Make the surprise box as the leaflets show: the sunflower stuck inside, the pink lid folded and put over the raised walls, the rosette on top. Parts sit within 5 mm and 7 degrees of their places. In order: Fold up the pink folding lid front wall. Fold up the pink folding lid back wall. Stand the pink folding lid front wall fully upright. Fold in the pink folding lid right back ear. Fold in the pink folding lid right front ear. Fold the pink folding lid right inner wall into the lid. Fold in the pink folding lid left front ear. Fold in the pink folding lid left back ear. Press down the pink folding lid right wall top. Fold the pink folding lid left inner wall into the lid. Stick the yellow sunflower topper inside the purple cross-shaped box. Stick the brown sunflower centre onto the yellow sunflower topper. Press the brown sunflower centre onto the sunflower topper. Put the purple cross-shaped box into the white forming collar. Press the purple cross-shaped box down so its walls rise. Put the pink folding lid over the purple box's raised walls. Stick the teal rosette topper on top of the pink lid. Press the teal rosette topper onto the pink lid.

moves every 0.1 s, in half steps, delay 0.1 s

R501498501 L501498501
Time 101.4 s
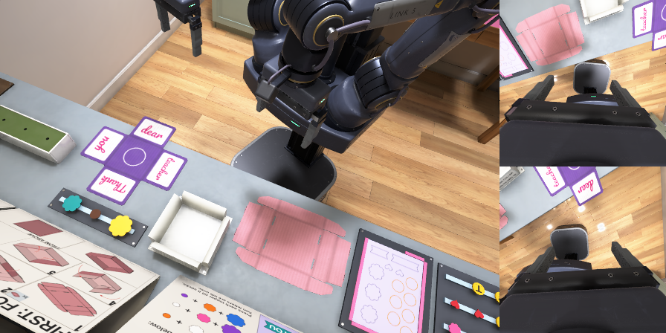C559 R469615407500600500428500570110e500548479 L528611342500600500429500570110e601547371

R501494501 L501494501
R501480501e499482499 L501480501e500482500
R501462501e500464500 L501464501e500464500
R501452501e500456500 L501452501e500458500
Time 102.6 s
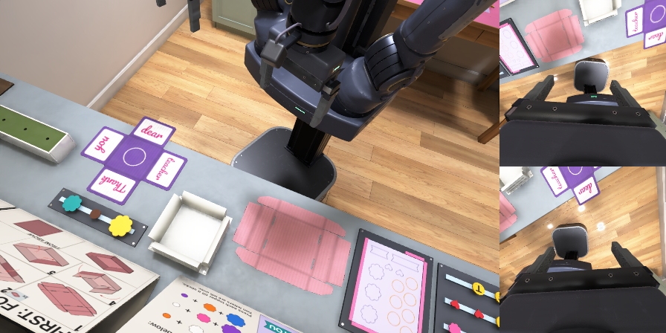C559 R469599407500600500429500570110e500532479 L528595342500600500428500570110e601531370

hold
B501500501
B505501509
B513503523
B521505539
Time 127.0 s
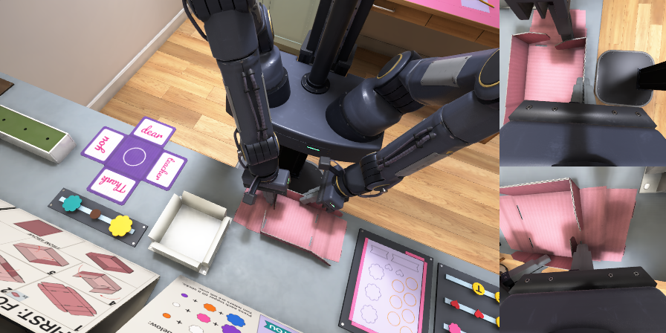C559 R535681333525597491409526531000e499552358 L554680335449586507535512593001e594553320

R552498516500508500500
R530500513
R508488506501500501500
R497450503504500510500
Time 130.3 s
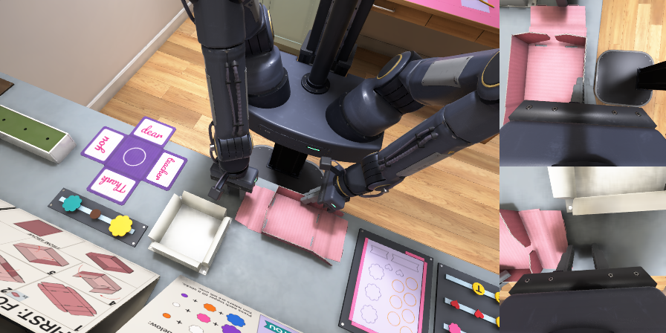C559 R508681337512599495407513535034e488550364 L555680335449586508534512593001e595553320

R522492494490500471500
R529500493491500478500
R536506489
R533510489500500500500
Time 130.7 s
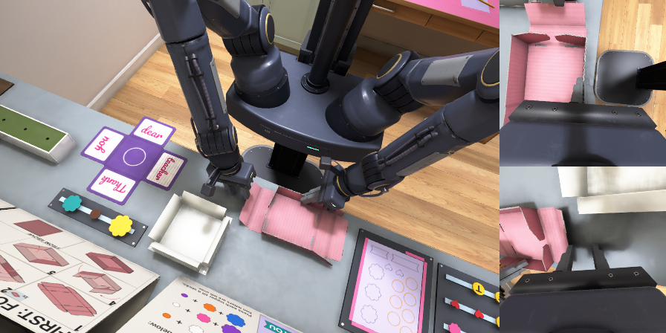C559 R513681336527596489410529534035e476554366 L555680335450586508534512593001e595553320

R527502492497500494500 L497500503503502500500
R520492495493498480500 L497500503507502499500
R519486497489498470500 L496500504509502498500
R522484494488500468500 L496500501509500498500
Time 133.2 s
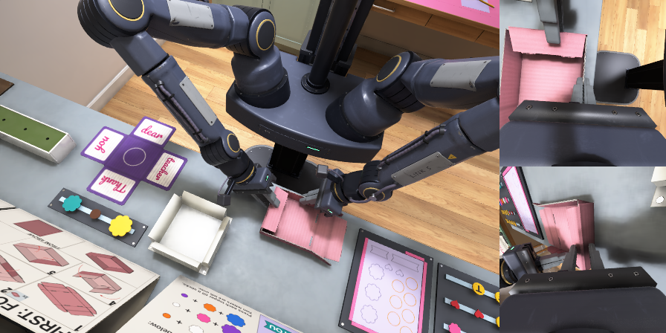C559 R533677328561576477429565526023e452574369 L554680334453587518535500594001e603554319

R503504503513500529500
R504510502514500536500
R503516500514500536500
R503518500514500536500
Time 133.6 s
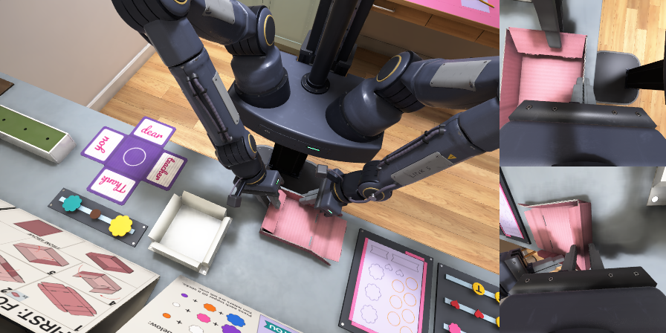C559 R533679328541590485416543531022e477558360 L554680334453587518535500594001e603554318

R503520500512500537500
R501518501513500539500
R499516501512500535500
R499510501507500520500
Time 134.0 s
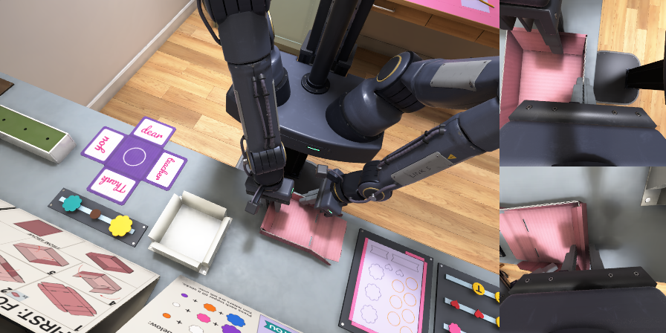C559 R533682328515599494407516534022e508552357 L554680334453587518535500594001e603554319

hold
hold
hold
R498502504505500514485 L500500503
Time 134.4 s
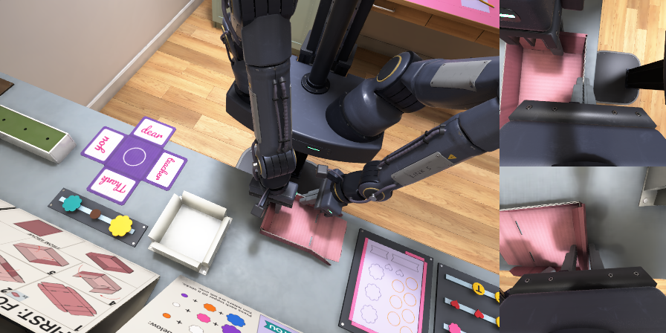C559 R533683328512599495407513534022e511552357 L554680334453587518535500594001e603554319

R496502504510500526500
R496500504506500519500
R493498504
hold
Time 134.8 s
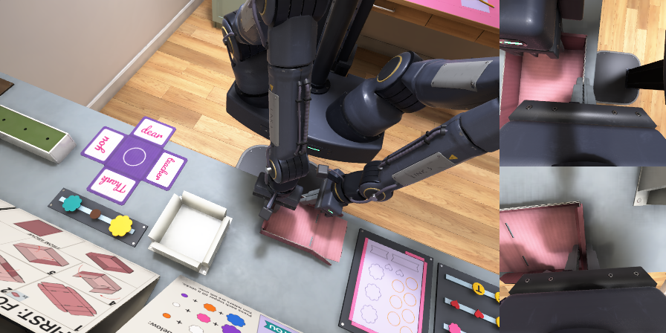C559 R532683329500600500406500535006e521552358 L555680334453587517535500594001e603554319

R500500500500500500497
R501502501
R501506501
R501508501500500500507
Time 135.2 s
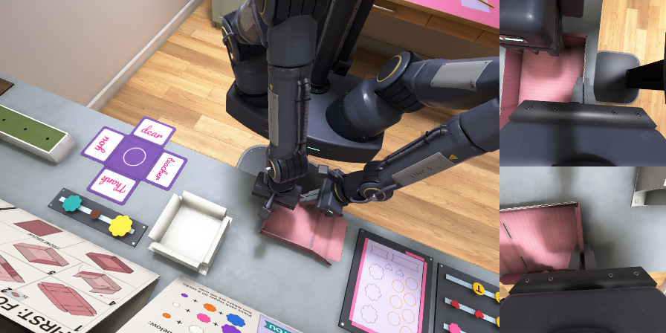C559 R532683329499600500406499535006e521552358 L555680334453587517535500594001e603554318

R501510501
R501512501
hold
hold
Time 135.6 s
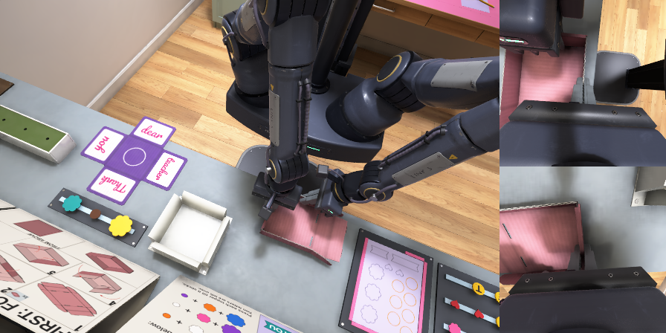C559 R532683329499600500406499535006e522552358 L555680334453587517535500594001e603554318

hold
hold
hold
hold
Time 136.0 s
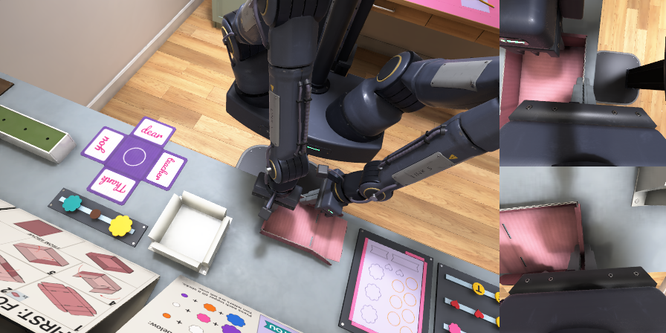C559 R532683329499600500406499535006e522552357 L555680334453587517535500594001e603554318

hold
R501508501499500499490 L497500503500502500513
R501506501 L497494503500498500500
L500464503503488495500
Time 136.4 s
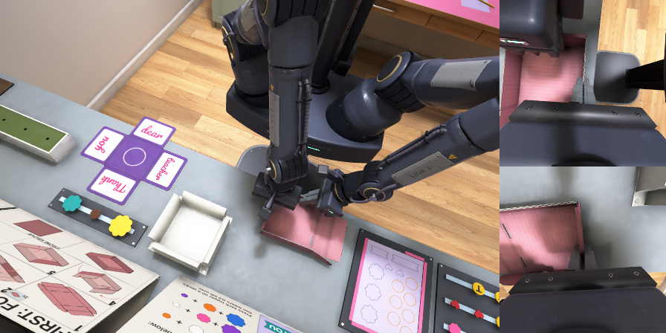C559 R532683329499600500406499535006e522552358 L555680334454587517534500594001e603554319

L503432503508476488500
L526450509508474488500
L552484513506478489500
L567502512506480489500
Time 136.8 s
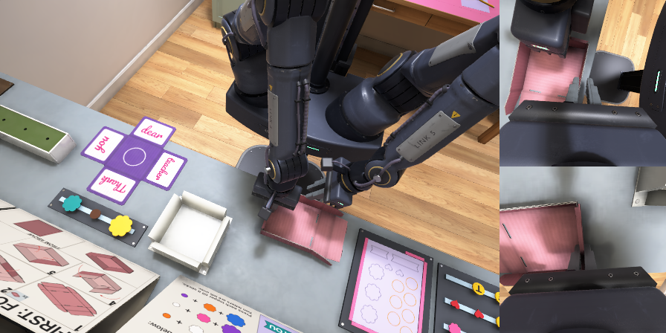C559 R532683329499600500406499535006e521553357 L560671336458590514518493598014e600542333

L567508512506480489500
L555534504509476486500
L541562492509470484500
L533550473511468488500
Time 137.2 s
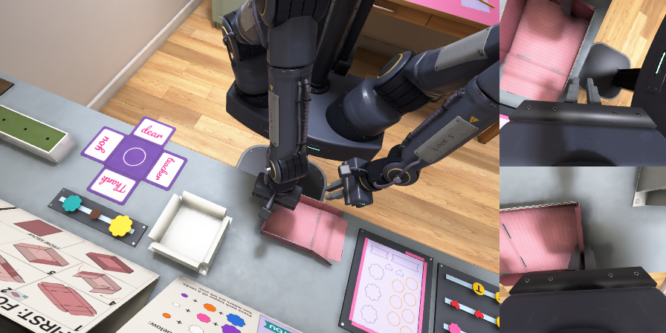C559 R532683329499600500406499535006e521553357 L572678336465593512497486599014e605547326

L525516462512468492500
L503500449513466494500
L476498443512466495500
L466498453512466495500
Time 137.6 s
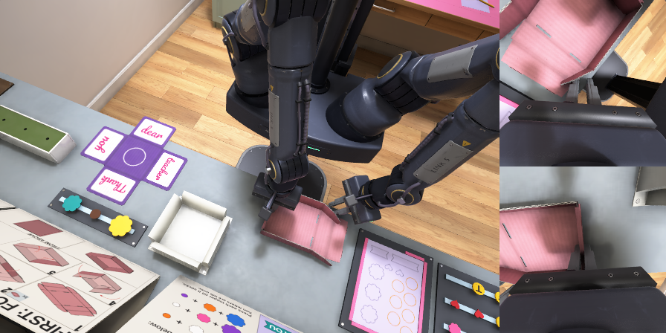C559 R532683329499600500406499535006e521552357 L573681325466593513472477593014e594548326

L464496468512466495500
L455496486512466495500
L446498506512466495500
L446500527512464495500
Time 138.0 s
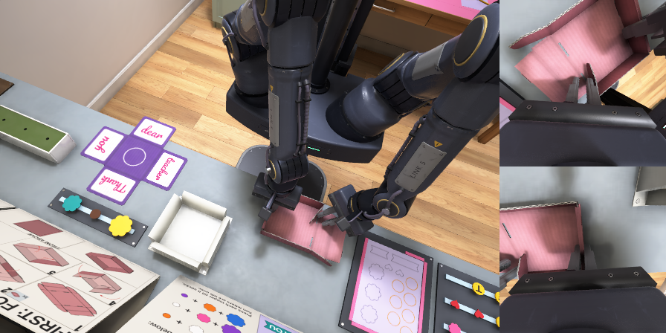C559 R532683329499600500406499535006e521552357 L564680321467593513448471580014e582548329

L458500543510468496500
L475498535507478499500
hold
hold
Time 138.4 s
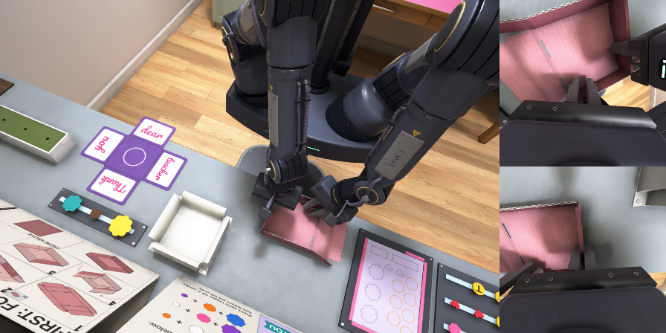C559 R532683329500600500406500535006e521553357 L558680327466593512435468569014e579548331

L500496500500500500500
L500470500500488492500
L502442496499476484500
L495456461499476484500
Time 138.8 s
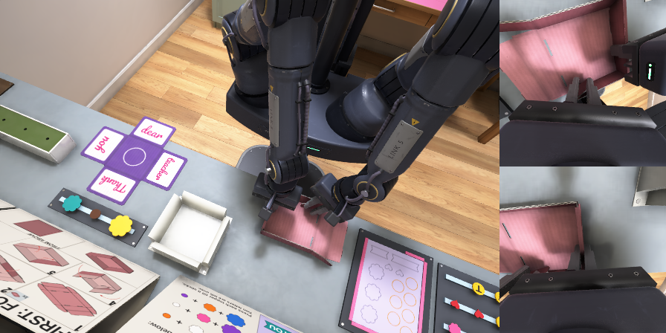C559 R532683329499600500406499535006e521552357 L558674326471595509428471563014e576542341

L487486420501480486500
L484502399501484486500
L483502397499484487500e444542486
L482500396499484490500e452546479
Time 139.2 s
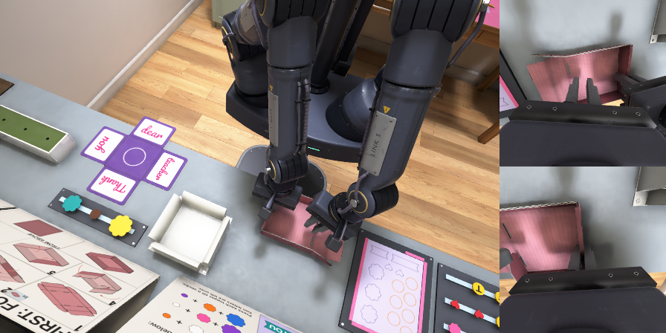C559 R532683329500600500406500535006e521552357 L555672306480598506417479552014e563548343

L486504400499482490500e453552475
L505532434498478486500e455556473
L526560469498474483500e458560474
L542548505499482487500e484530482
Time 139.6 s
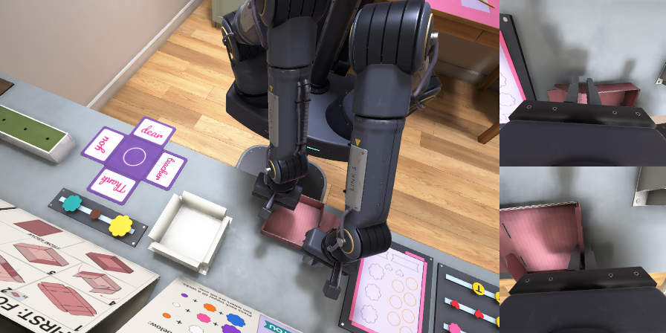C559 R532683329500600500406500535006e521552357 L554677291488599504409487540014e555557339

L551516530499492496500e515494489
L543498539501498507500
L529498541505500514500
L509498549508500517500
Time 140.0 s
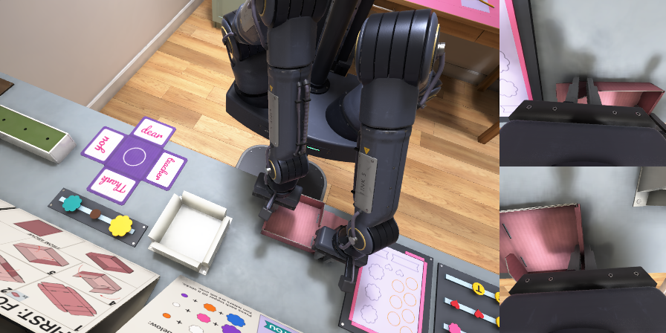C559 R532683329500600500406500534006e521552357 L564681298486599505407485534014e560557334

L487496557507500520500
L469494552507502523500
L457494539509502522500
L444496512506500516500
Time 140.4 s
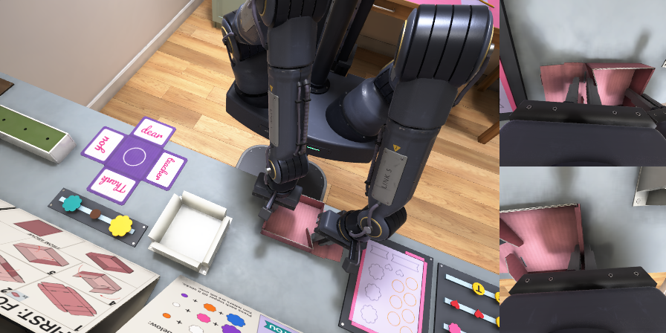C559 R532683329500600500406499535006e521552357 L559681308471595511411469534014e568553332

L434498489504500510500
L454498488
L483498496501500501500
hold
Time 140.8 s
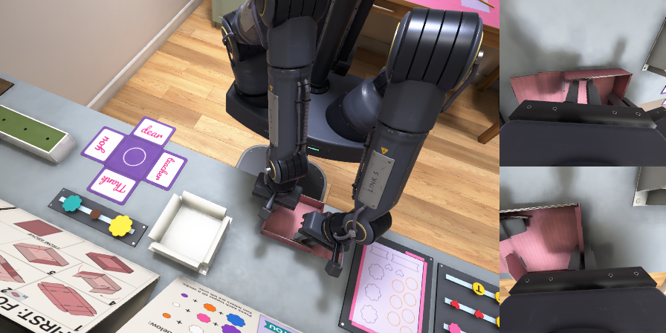C559 R532683329500600500406500535006e521552357 L550680306466593513413464533014e565554332

L500494500
L503464500496500493500
R497506503 L508434500492500483500
R491504505 L541450506491500475500
